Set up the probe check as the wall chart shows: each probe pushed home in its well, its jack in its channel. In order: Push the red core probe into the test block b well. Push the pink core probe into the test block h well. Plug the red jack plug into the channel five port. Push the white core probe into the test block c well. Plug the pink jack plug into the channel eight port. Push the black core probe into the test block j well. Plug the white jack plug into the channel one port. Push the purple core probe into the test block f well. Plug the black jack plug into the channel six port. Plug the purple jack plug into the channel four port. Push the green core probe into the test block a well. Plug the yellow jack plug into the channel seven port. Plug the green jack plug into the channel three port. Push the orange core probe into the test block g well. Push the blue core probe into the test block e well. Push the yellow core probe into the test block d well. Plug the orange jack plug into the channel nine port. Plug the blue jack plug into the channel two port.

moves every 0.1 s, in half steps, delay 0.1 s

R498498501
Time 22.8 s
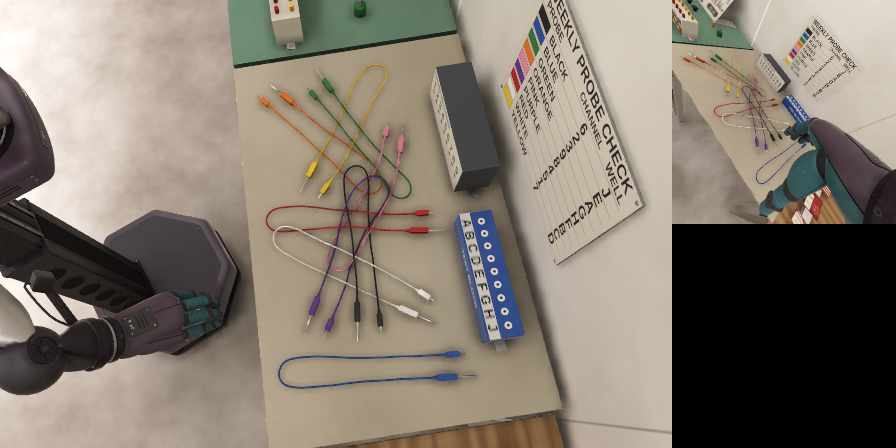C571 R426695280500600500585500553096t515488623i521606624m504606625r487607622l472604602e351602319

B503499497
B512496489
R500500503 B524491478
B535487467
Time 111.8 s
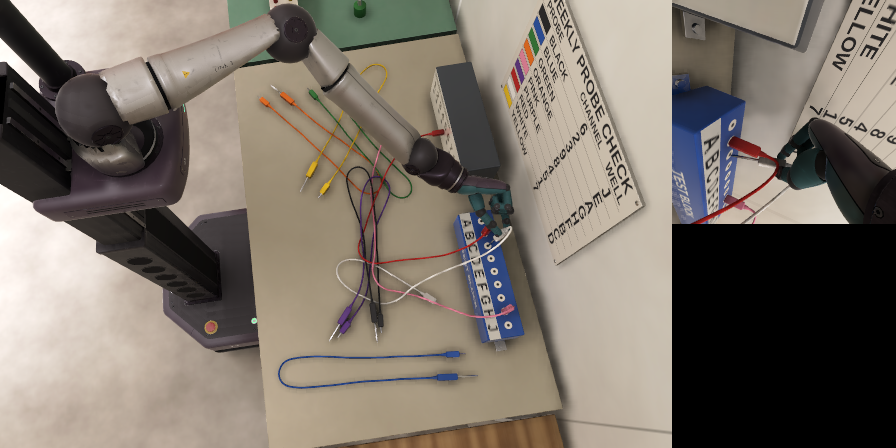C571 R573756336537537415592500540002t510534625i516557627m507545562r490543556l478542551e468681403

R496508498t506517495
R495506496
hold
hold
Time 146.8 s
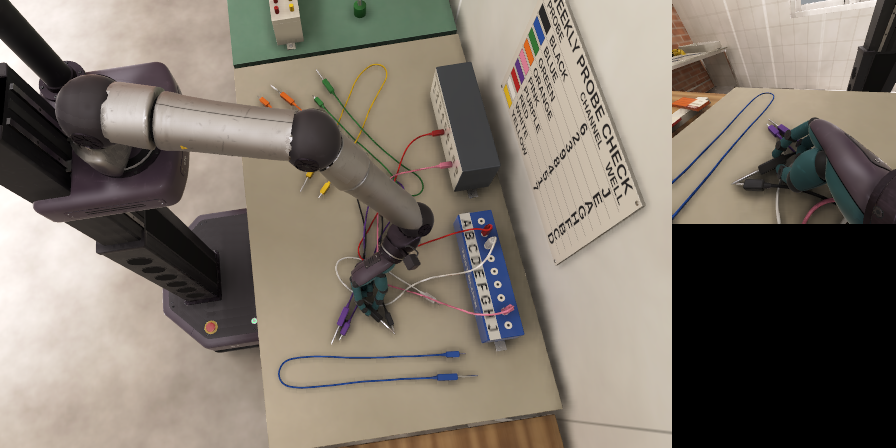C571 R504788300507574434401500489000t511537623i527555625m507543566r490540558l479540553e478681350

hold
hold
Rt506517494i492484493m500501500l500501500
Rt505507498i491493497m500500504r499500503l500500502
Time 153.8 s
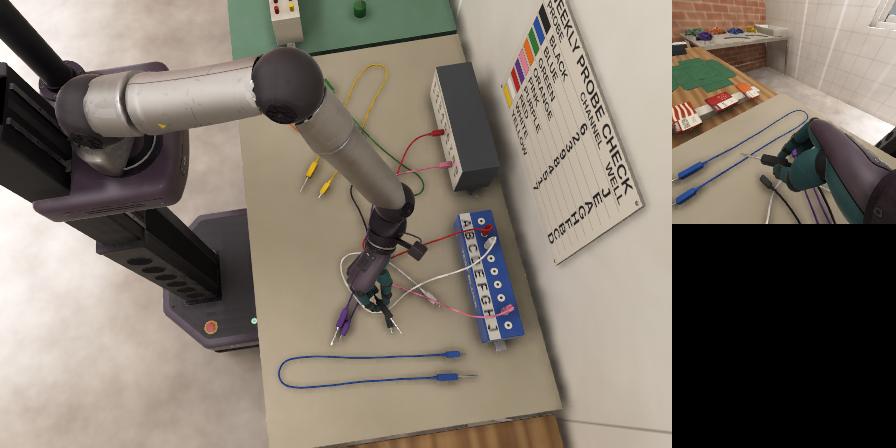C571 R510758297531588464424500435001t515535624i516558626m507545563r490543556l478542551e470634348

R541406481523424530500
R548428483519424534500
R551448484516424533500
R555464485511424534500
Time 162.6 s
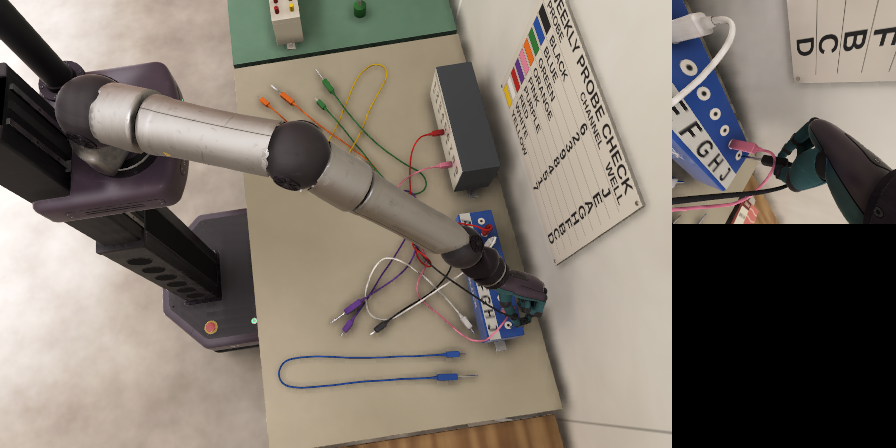C571 R578756289516572432597501524001t514535624i516558626m507545563r490543556l478542551e475663335

R496464501
R494458502
R494460502
R496464501
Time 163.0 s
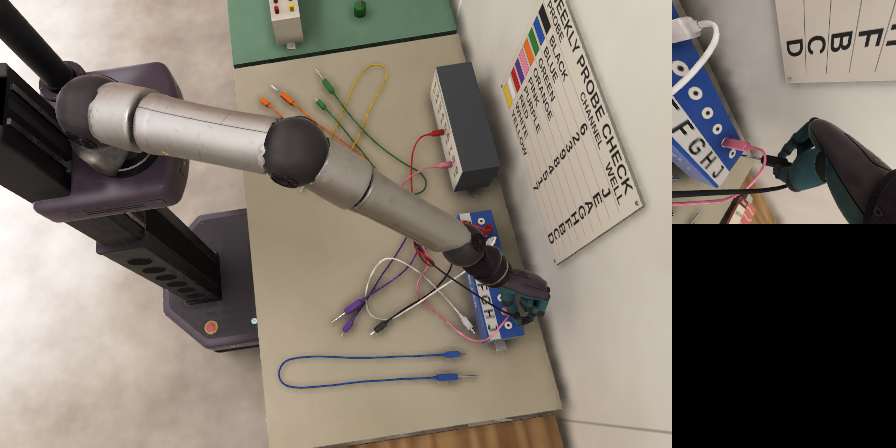C571 R578751288516572432597501524001t515535624i516558626m507545563r490543556l478542551e474658334

R496472501
hold
hold
R496496501
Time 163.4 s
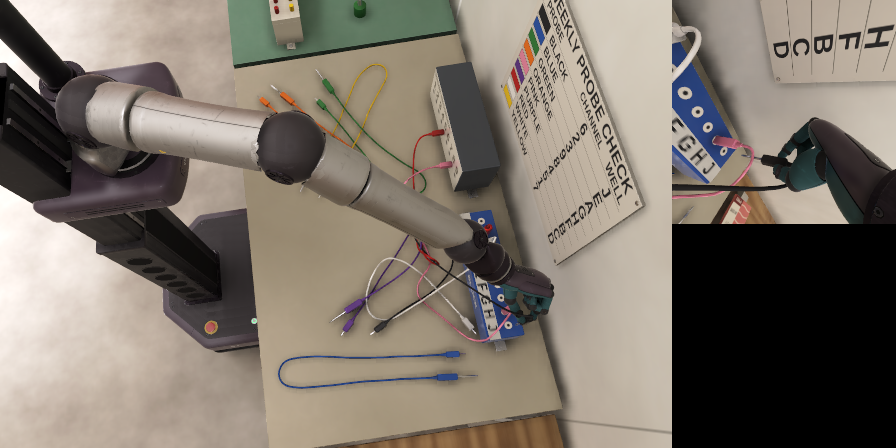C571 R578747288516572432597501524001t515535624i516558626m507545563r490543556l478542551e474655334

hold
hold
R494510505497500500500
R490522510495500496500
R490536513493500498500
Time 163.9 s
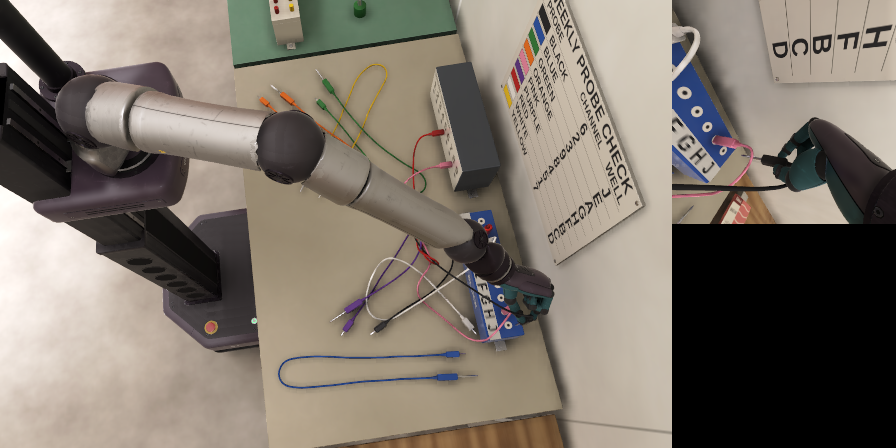C571 R578747288516571432597501524001t515535624i516558626m507545563r490543556l478542551e474655334

R491538512492500496500
R492534506
R495524504
hold
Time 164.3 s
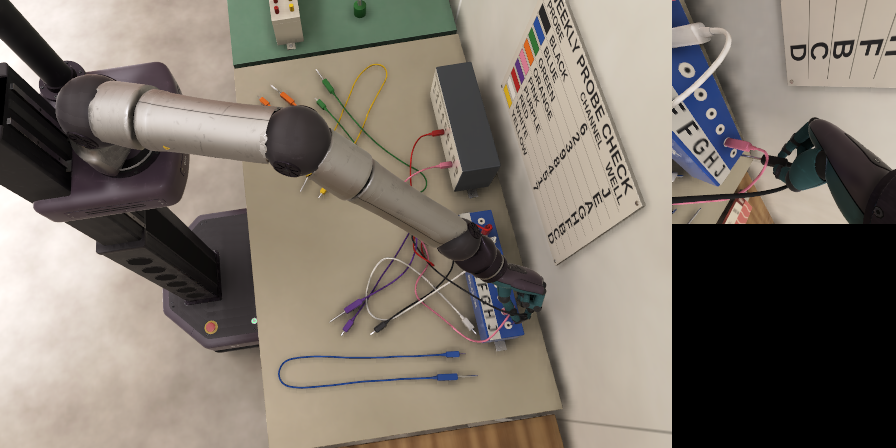C571 R577753290517568429597500524001t515535624i516558626m507545563r490543556l478542551e476659338

hold
hold
hold
R497502500
R497504500
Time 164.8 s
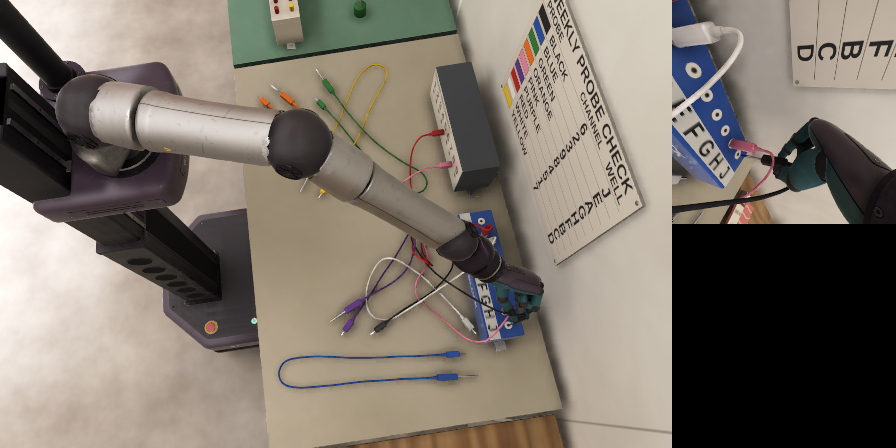C571 R577754290517568429597500524001t515535624i516558626m507545563r490543556l478542551e476661338

R498508497
R498508497
R498510497
R497508500
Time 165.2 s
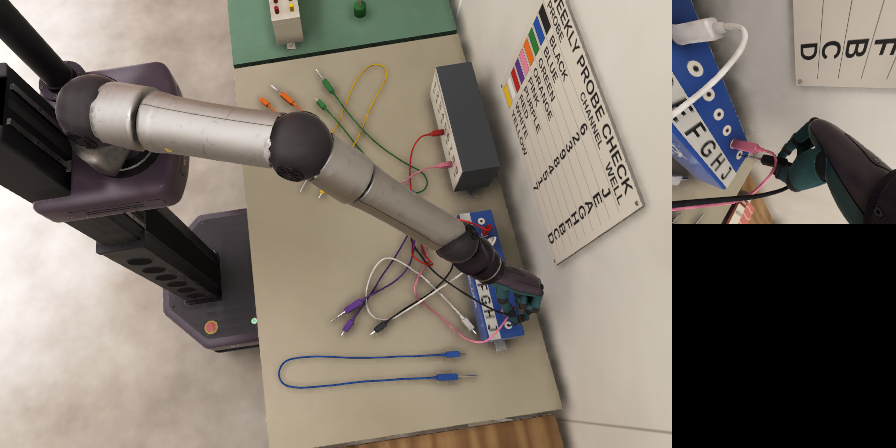C571 R577756290517568429597500524001t515535624i516558626m507545563r490543556l478542551e476662338

R496508501
hold
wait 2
R496496501
R496488501
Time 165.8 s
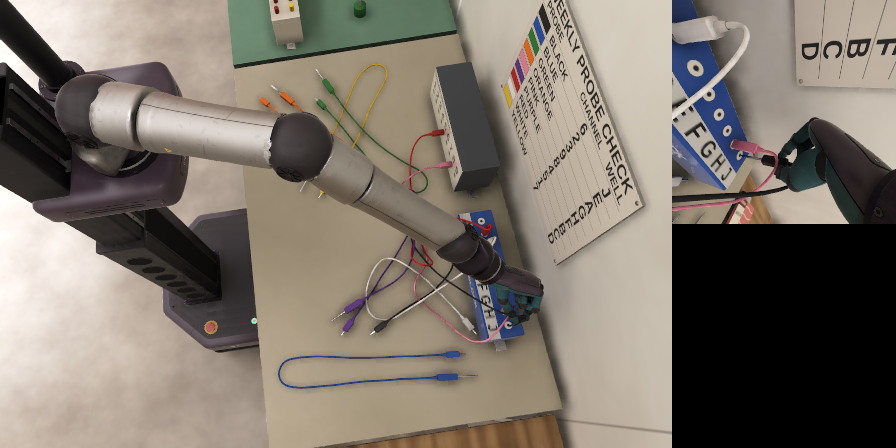C571 R578756290518568429597500524001t514535624i516558626m507545563r490543556l478542551e476663338

R494486502
R494488502
R492496503
R492504503
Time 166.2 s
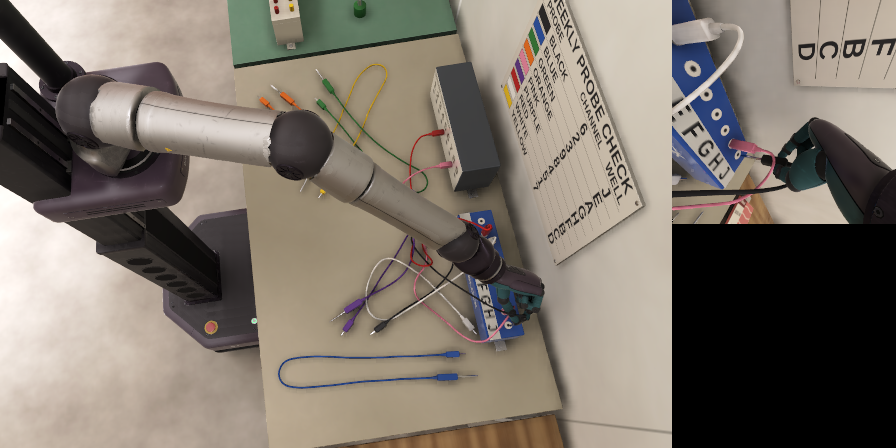C571 R577755290517568429597500524001t515535624i516558626m507545563r490543556l478542551e476661338

R494508502
R496510501
hold
R497504502
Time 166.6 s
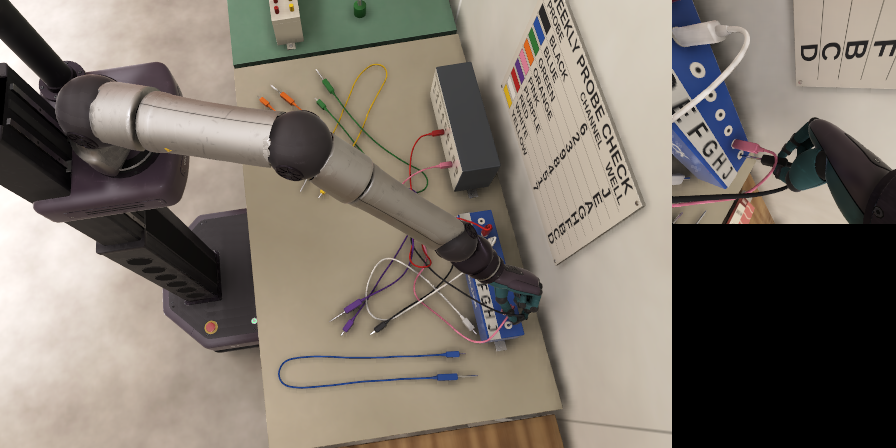C571 R577756290517568429597500524001t515535624i516558626m507545563r490543556l478542551e476662338

hold
hold
hold
hold
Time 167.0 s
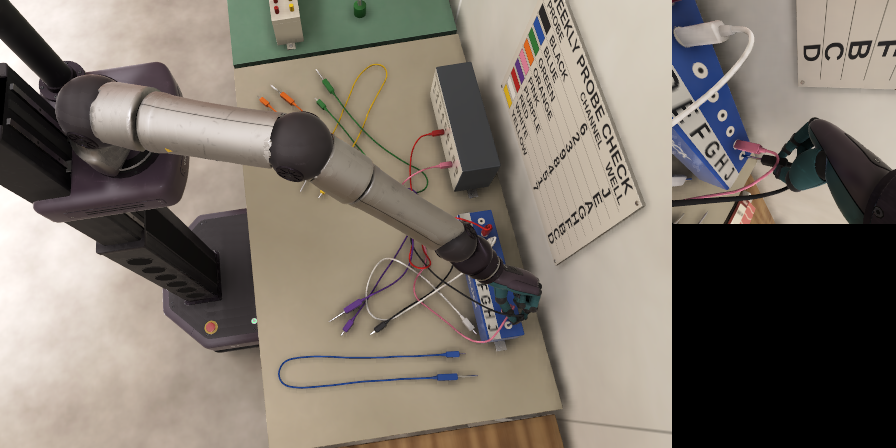C571 R577757290517568429597500524001t515535624i516558626m507545563r490543556l478542551e476663338

hold
R495504496503500500500t504530487i506470485
R495510494506500501500t505537481i508464479
R494518495506500501500t505538480i508463478
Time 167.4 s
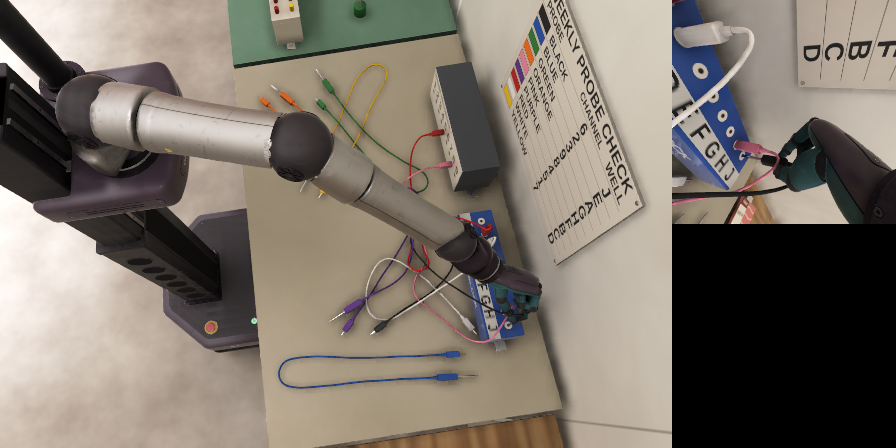C571 R577757290517569429597500524001t515535624i516558626m507545563r490543556l478542551e476663337

R493522498
R492524499
R492526499
R490530500
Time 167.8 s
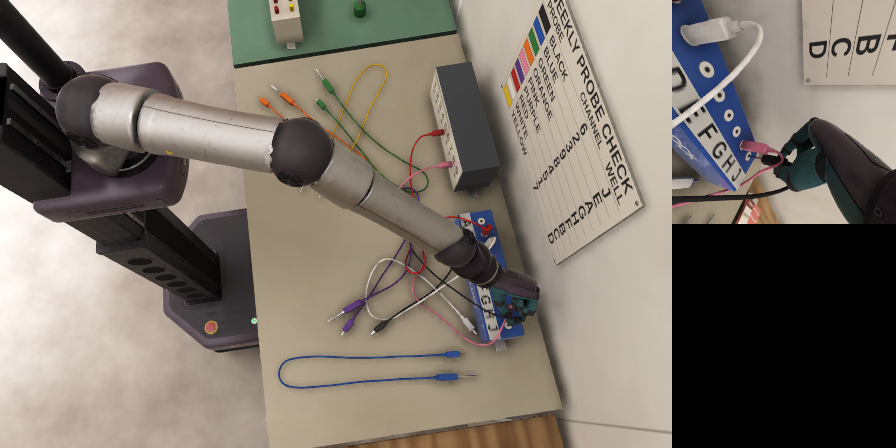C571 R577760290517570431597500524001t514536624i516558626m507545563r490543556l478542551e476665337

R490534500
R493532501
R493536501
R493538501
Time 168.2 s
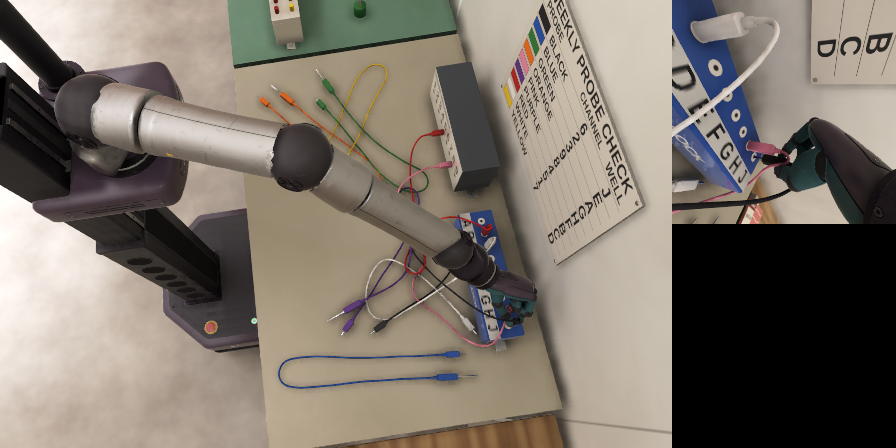C571 R576763289518570430597499524001t513536624i516558626m507545563r490543556l478542551e476668336

R494532499
R493526501
R493524501
hold
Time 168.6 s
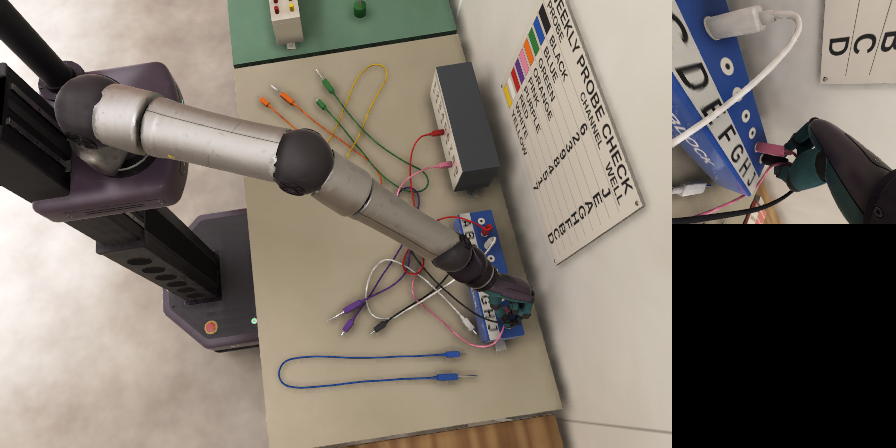C571 R577767289518570431597499524000t514536624i516558626m506545562r490543556l478542551e476673336

hold
hold
R494514502t506537481
R496508501t505528488i506471486m500499504r500499502l500499501
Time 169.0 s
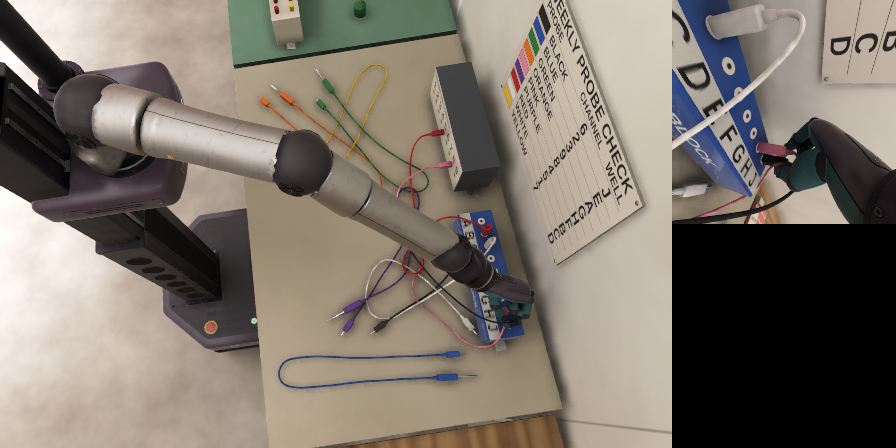C571 R577767289518570431597499524000t514536624i516558626m506545561r490543556l478542551e476673336

R496504501t502510496i502490495r500498506l501499503
R497500500t501496500i500504499m500498509r500499506l501497506
R496498501t500494500i499506499m500500511r500499508l501498507
Rt500494500i499506500m500501511
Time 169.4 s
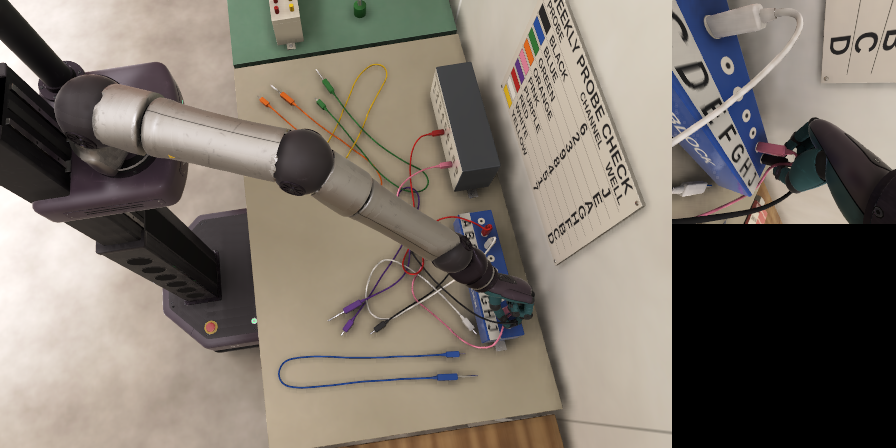C571 R577767289517570431597499524004t515532624i516561625m506542568r490541563l479539557e476672336

R495494506t500495501m500502508r500499503
R495492509i500501501m500501506
R492480522m499502505e499470498
R489470531t501500500i500499500m499502504e498454504
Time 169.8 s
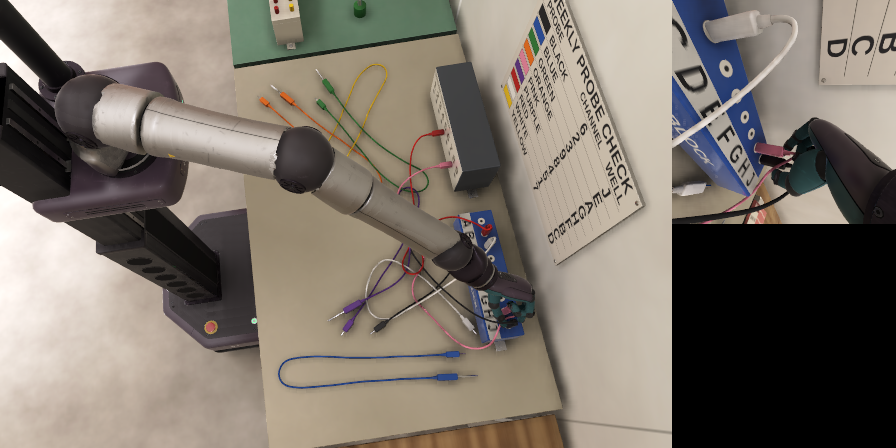C571 R576766290517570431597499524011t514528625i515565625m507543575r490540566l479539559e476671337

R485456542503504500500t501502500
R480450546509510498500
R475450537518522497500m500500499
R470458520528534494500m500500498
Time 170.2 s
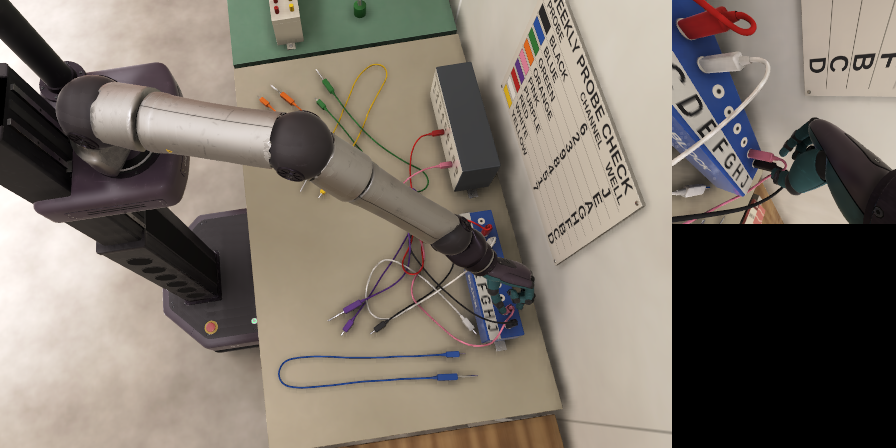C571 R574759297515573433598498519010t515529625i515564625m506545578r490540566l479539559e476659339

R470468503534544489500
R467476493541552484500m500499498
R465482487541558478500
R465484484540562474500
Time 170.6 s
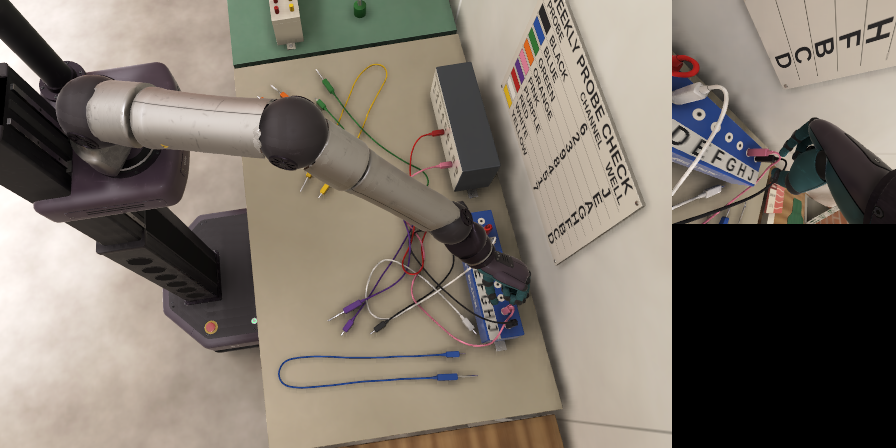C571 R570755298506584446599490494010t515529625i515564625m506544576r490540566l479539559e475654338

R465486484538564473500
R465490484536566472500
R463492485534568469500
R463494485533570467500
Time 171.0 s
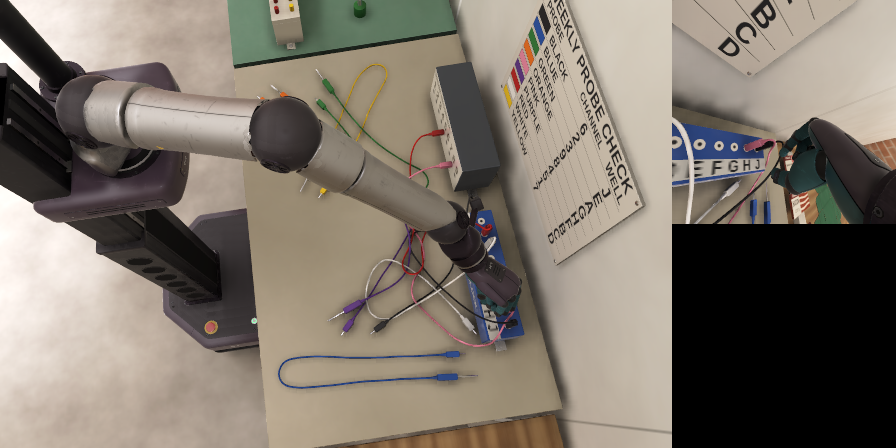C571 R563753295503594466584479450010t515529625i515564625m506544575r490540566l479539559e472649335

R463496488529570465500
R462498487527570466500
R462496487526570465500
R462496487525570463500
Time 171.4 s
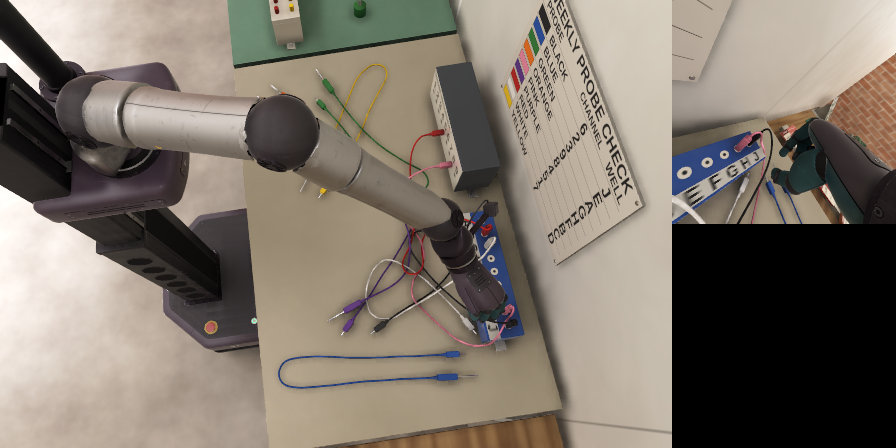C571 R558753294512597480552476418010t515529625i515564625m506544575r490540566l479539559e472647335

R460498488523570462500
R460500488521570458500
R460500491520568457500
R460500491517566457500
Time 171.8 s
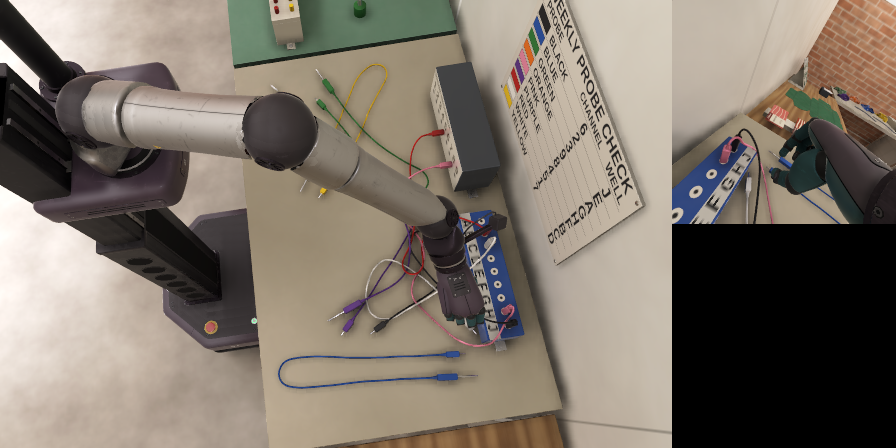C571 R553753292526595484515480403010t515529625i515564625m506544575r490540566l479539559e472646335

R461500492516562455500
R461502492514560456500
R464502493510556454500
R467506493505552458500
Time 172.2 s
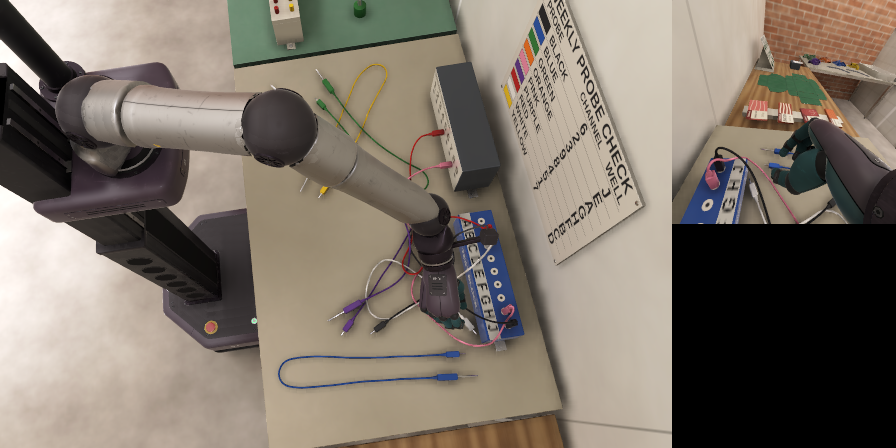C571 R547753290545587479472492404010t515529625i515564625m506544575r490540566l479539559e472645336

R471514495501542466500
R476524496500532474500
R484526499499518483500
R492522499
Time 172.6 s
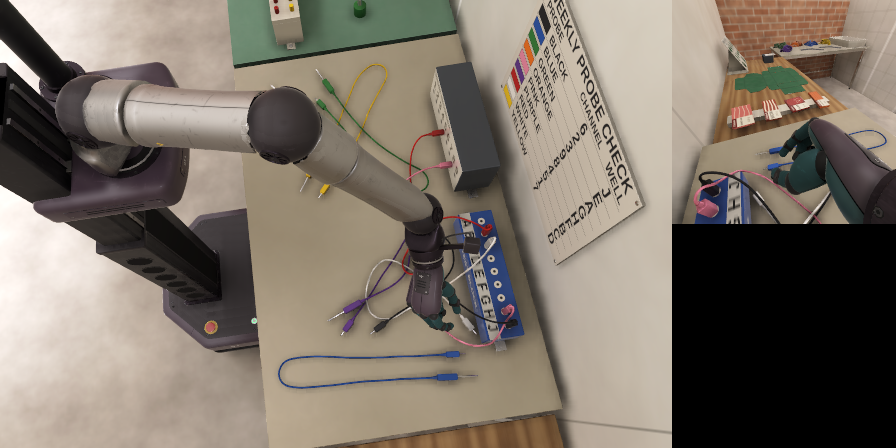C571 R543756289554579470453499412010t515529625i515564625m506544575r490540566l479539559e473647337

hold
R497506500
hold
hold
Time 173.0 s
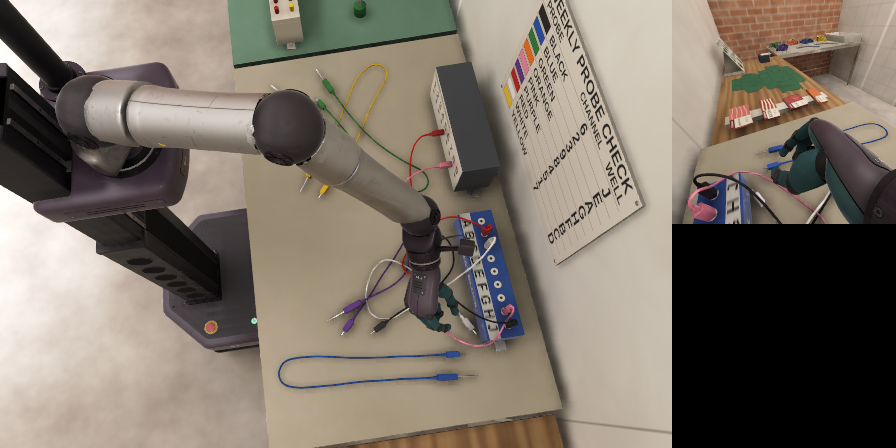C571 R543758289555577469451500413010t515529625i515564625m506544575r490540566l479539559e474650338

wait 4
R498498501
hold
hold
R498502501
R498514501e503520500
R497532500e501536502
R497550500e501554502
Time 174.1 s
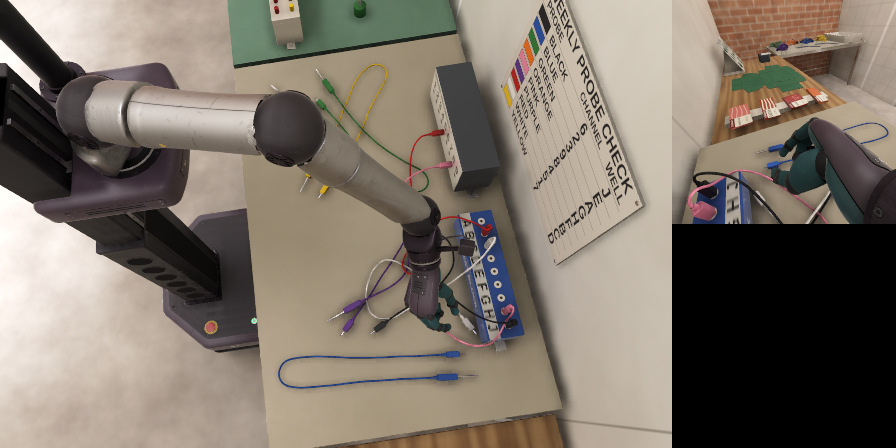C571 R543760289555577469451500413010t515529625i515564625m506544575r490540566l479539559e474652338

R499562498e503566500
R498566501e503568500
R498562501e503566500
R497558500e503564500
